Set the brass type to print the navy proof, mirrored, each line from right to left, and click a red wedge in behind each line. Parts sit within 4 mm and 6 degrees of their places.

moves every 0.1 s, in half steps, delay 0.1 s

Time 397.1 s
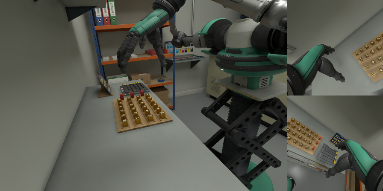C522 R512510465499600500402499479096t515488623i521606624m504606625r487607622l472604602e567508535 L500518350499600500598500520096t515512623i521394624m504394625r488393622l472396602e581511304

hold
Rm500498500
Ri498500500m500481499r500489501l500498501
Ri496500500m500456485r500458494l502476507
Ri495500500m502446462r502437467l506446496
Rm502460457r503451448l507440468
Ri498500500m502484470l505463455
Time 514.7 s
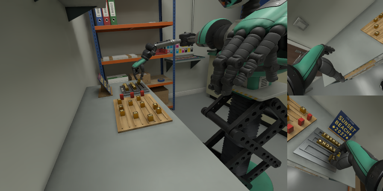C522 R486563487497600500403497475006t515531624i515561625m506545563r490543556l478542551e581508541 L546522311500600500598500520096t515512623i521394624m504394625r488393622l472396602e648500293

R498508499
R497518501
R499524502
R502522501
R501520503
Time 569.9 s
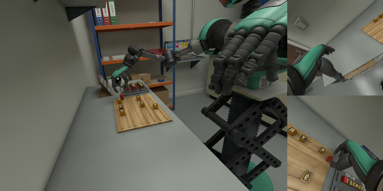C522 R464564432500600500404500473016t515526624i515569625m506544574r490540566l479539560e542537500 L546522311500600500598500520096t515512623i521394624m504394625r488393622l472396602e648499293

R500538500
R500532500
R500520500
hold
hold
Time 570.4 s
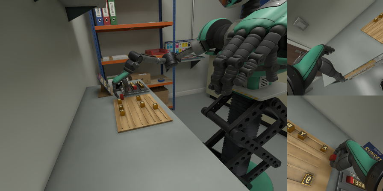C522 R463571432500600500403500476016t515526624i515569625m506544574r490540566l479539560e544540500 L546522311500600500598500520096t515512623i521394624m504394625r488393622l472396602e648499293

Rt500503500i499498500
Rt500505500i499495500
Rt500505500i500495500
Rt500505500i501495500
Rt500504500i501495500
R500500500t500501500i500499500
Rt501506498i501493498m500499499r500500499l500500499
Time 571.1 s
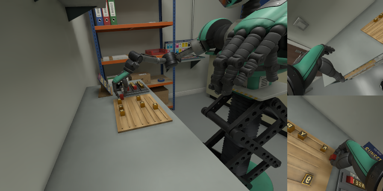C522 R463571432500600500403500476008t515531625i516564626m506544574r490540566l479539560e544540500 L546522311500600500598500520096t515512623i521394624m504394625r488393622l472396602e648499293

Rt502513496i502487496m500500497r500500497l501500497
R500496500t502517494i503483494
R500478500i502484494m500500497r500500497l501501497
R502454501t501517495i502483494m500500497r500500497l501500497
R506436506m500500497l500500498
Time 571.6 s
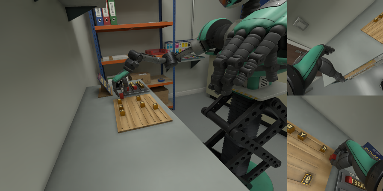C522 R463569432500600500403500476005t515533624i516562625m506544570r490540562l479539556e543539500 L546522312500600500598500520096t515512623i521394624m504394625r488393622l472396602e648499293

R516432517m500500497r500500497l500500498
R536446539
R553466562500498500500t502517494m500500497r499501497l500501498
R569488575
R574498582500498500500m500500497l500501498e565480595
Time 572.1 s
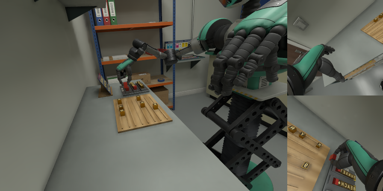C522 R471556441499600500403499475005t515533624i515562625m507544566r490541558l479540553e546535507 L546522311500600500598500520096t515512623i521394624m504394625r488393622l472396602e648499293

R576502583502498501500
R572504581m500501498r500501499l500501499
R568512572500498500500
R558522562
R538530540r500501499
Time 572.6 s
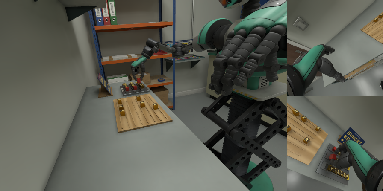C522 R489557460497600500403497474006t515533624i515562625m507545563r490542557l478541551e565527530 L546522311500600500598500520096t515512623i521394624m504394625r488393622l472396602e648500293

R517534518
R504524505
R500510500501498498500
hold
hold
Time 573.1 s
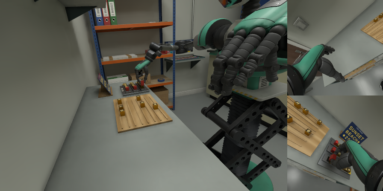C522 R493563464498600501404498473006t515533624i515562625m507545563r490543556l478541551e572522536 L546522311500600500598500520096t515512623i521394624m504394625r488393622l472396602e648500293

R503506499
R503512499
R503516499
R500514500
R499514502
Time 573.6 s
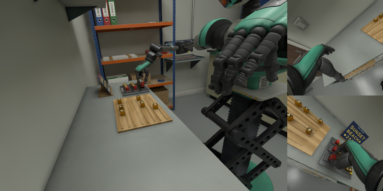C522 R493565464498600501404498473006t515533624i515562625m507545563r490543556l478541551e572522536 L546522312500600500598500520096t515512623i521394624m504394625r488393622l472396602e648500293

R501516503
R502516501
R501512498
R501508498
hold
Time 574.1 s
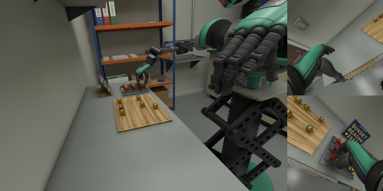C522 R493569464498600501404498473006t515533624i515562625m507545563r490543556l478541551e573523536 L546522312500600500598500520096t515512623i521394624m504394625r488393622l472396602e648500293

hold
hold
Rt503526489i505473488m500500501
R502502501t505538481i508463480
R502508501t505538480i508462479
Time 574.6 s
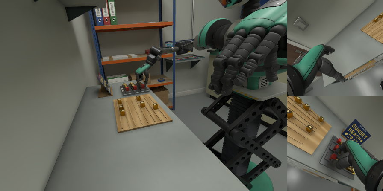C522 R493569464498600501404498473005t515533624i516562625m507545563r490543556l478541551e573523536 L546522312500600500598500520096t515512623i521394624m504394625r488393622l472396602e648500293

R504514502t505538480i508461478m500500499
R504518502
R504526502
R504530502
R505532503
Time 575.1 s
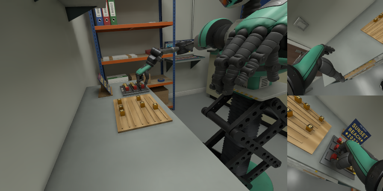C522 R493570464496600500404497473004t515535623i515563625m507545563r490543556l478541551e573523536 L546522311500600500598500520096t515512623i521394624m504394625r488393622l472396602e648500293

hold
R503532504500500496500
hold
hold
R502522501
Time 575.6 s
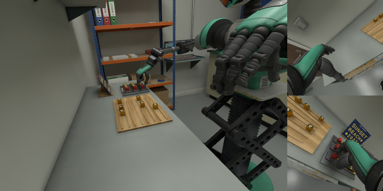C522 R493570464495600500404496473003t515536623i515564625m507545563r490543556l478541551e574523537 L547522311500600500598500520096t515512623i521394624m504394625r488393622l472396602e648500293

R500512500
R499504497
R499498497
hold
hold
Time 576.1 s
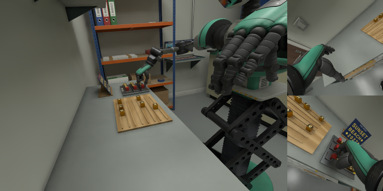C522 R493570464498600500404498473004t515536623i515564625m507545563r490543556l478541551e573523536 L546522312500600500598500520096t515512623i521394624m504394625r488393622l472396602e648500293

R501498498
hold
Rt504528487i506468486
R501500498t501510497i502489497
Rt500499500i500501500
R501502498t500499500i500501500
Rt500499500i500501500
R498500499t500498500i500501500
R500494500t500493500i500505500m500499502r500499501l500499501
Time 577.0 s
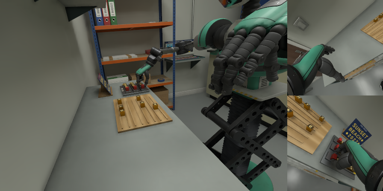C522 R493570464498600500404498473008t514533624i515566626m507545563r490543556l478541551e573523536 L546522311500600500598500520096t515512623i521394624m504394625r488393622l472396602e648500293

R500472500t501490500i500506499m500499505r500497503l500499504
R501446503t501493501i500503500m500500506r500498506l500499503
R504418514t500497501i500499500m500500506l501499506
R512402529501500498500m500500506r500500503l501499504
R523402551499500497500m500499504r500500502l501499504
